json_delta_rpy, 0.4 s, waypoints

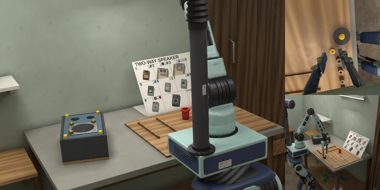R 337 -146 62, 0 0 -100, -100 -10 0, 41. Base. Camera -1165 812 796, 87 -39 -31, -43 -90 -7

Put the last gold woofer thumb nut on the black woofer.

{"arm": {"position": {"x": -0.2, "y": 0.1, "z": -25.4}, "rotation": {"roll": 0.0, "pitch": 0.0, "yaw": -0.2}}, "base": {"forward": 0.0, "left": -0.1, "turn_left": 0.0}}
